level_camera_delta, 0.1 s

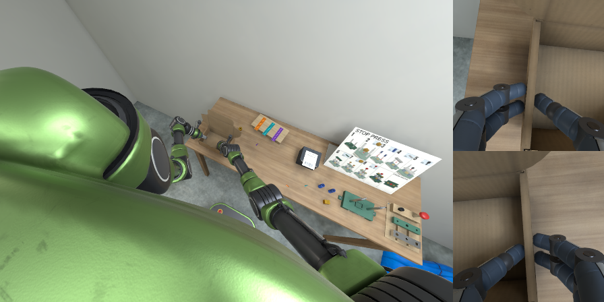R 10 923 467, 20 91 37, 88 0 -48, 8, tips 0 -12 145, 12 13 147, -12 13 146. L -174 923 567, 20 91 37, 88 0 -47, 8, tips 0 14 145, 12 -11 147, -12 -11 147. Base. Camera 981, 0 90 44, 100 0 0

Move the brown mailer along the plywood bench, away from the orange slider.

R500500500500500500507t500494500i500506500m500506500 L500500500500500500508t500505500i500493500m500493500 B500500500
